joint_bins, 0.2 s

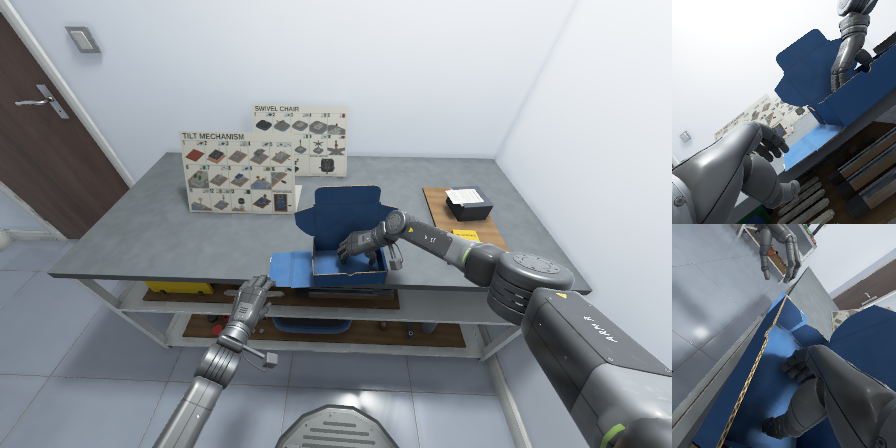R joints 64 14 -88 47 -69 45 100, 559 -30 778, 18 2 -98, 0 100 2, 70, tips 16 0 124, 21 87 126, 4 85 125, -13 86 122, -27 88 109. L joints -20 14 -6 104 -16 -3 27, 417 218 789, 67 -9 -74, -73 9 -68, 43, tips 15 -18 124, 21 -76 125, 4 -76 125, -12 -76 122, -27 -78 109. Torso joints 346. Base. Head 4 45. Camera 73 6 1440, 70 4 -71, 6 -100 0

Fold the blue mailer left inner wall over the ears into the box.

128 128 128 127 128 128 128 192 128 130 128 128 128 128 128 128 128 128 128 128 128 128 128 130 104 146 86 121 201 115 115 128 128 128 128 128 128 128 128 128 128 128 128 128 128 128 128 128 128 128 128 128
